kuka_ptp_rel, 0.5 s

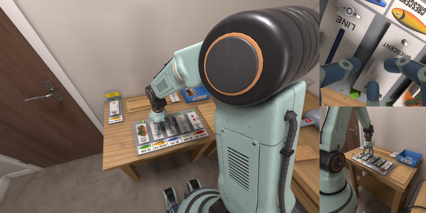R joints -14 16 117 -5 40 -71, 381 97 44, -3 -2 -100, 2 100 -2, 33, tips 0 -26 146, 21 13 146, -19 11 146. Torso joints 240. Base. Head -16 50. Camera 49 189 621, 62 -18 -77, -28 -96 0

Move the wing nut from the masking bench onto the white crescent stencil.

PTP_REL {A1 0.62, A2 -3.18, A3 0.96, A4 1.86, A5 0.06, A6 -2.19}
GRIP(35.3)
SET_index({index_x 0.0, index_y -0.4, index_z 1.0})
